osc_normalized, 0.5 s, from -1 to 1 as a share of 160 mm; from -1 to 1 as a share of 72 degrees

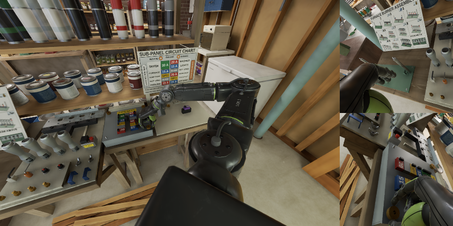R 371 -392 909, 1 1 -100, 89 45 1, 13, tips 9 28 124, 21 68 125, 6 44 70, -10 41 62, -22 41 56. L 574 137 1146, 0 0 -100, -100 0 0, 96, tips 15 12 123, 21 -106 124, 4 -106 125, -13 -107 122, -28 -104 102. Base. Head -61 40. Camera 63 -76 1360, 37 -67 -64, -88 -48 0

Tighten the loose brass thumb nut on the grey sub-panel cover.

[0.001, -0.002, -0.026, 0.000, 0.000, 0.000, 0.67, 0.047, -0.020, 0.001, -0.045, 0.010, 0.004, 0.000, -0.003, 0.022, 0.000, -0.005, 0.016, -0.002, -0.007, 0.012, 0.000, 0.000, 0.000, 0.000, 0.000, 0.000, -1.00, 0.000, 0.000, 0.000, 0.000, 0.000, 0.000, 0.000, 0.000, 0.000, 0.000, 0.000, 0.000, 0.000, 0.000, 0.000, 0.000, 0.000, 0.000, 0.000, 0.000]
